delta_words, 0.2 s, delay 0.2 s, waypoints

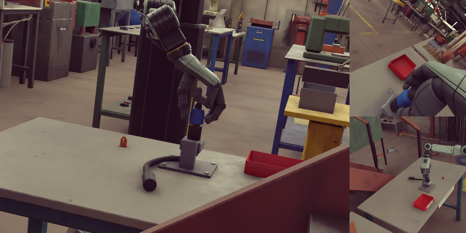R 103 313 1482, 0 100 0, 100 0 -2, 43, tips 19 25 149, 31 86 150, 8 86 150, -14 50 71. Camera 458, 3 21 98, 99 -13 0

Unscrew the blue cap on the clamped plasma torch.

R down 1 near 1 cw 8 open 1t500501500i500501500m500501500r500499508
